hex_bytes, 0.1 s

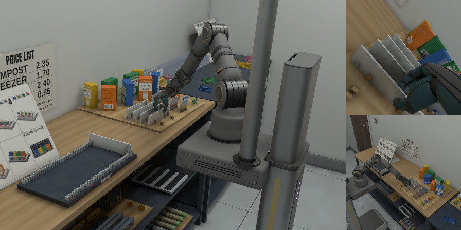R -13 705 1849, 3 100 7, -88 0 48, 17, tips 10 25 104, 18 55 105, 4 54 105. Base. Camera 757, 2 36 93, 100 -6 0

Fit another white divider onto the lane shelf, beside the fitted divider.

800800800800800800E5580F8628008007B38008007B0802800800800
